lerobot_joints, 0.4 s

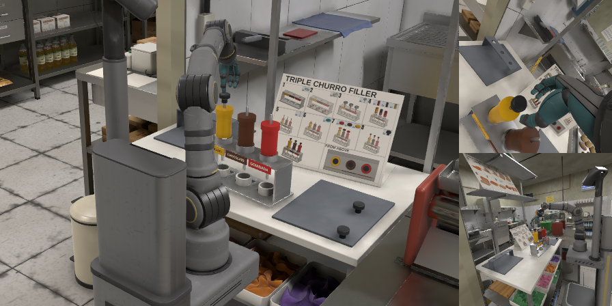R joints -81 8 -55 77 -5 62 20, 464 230 306, 0 0 -100, 98 17 0, 44, tips 13 11 104, 21 67 105, 5 68 105. Torso joints 502. Base. Camera -981 -808 890, 74 53 -41, 59 -81 3
{"j1.pos": -81.4, "j2.pos": 8.3, "j3.pos": -54.9, "j4.pos": 77.4, "j5.pos": -5.1, "j6.pos": 62.4, "j7.pos": 20.0, "grip.pos": 55, "thumb_x.pos": 12.7, "thumb_y.pos": 10.8, "thumb_z.pos": 104.2, "index_x.pos": 20.5, "index_y.pos": 67.4, "index_z.pos": 105.1, "middle_x.pos": 5.2, "middle_y.pos": 68.1, "middle_z.pos": 105.1, "t1.pos": 502.1, "forward.pos": 0.0, "left.pos": 0.0, "turn_left.pos": 0.0}

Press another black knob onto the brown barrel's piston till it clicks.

{"j1.pos": -78.0, "j2.pos": -4.4, "j3.pos": -56.9, "j4.pos": 87.0, "j5.pos": -14.8, "j6.pos": 59.8, "j7.pos": 18.5, "grip.pos": 56, "thumb_x.pos": 12.8, "thumb_y.pos": 10.0, "thumb_z.pos": 104.1, "index_x.pos": 20.5, "index_y.pos": 66.8, "index_z.pos": 105.1, "middle_x.pos": 5.2, "middle_y.pos": 68.2, "middle_z.pos": 105.1, "t1.pos": 502.1, "forward.pos": 0.0, "left.pos": -0.2, "turn_left.pos": 0.0}
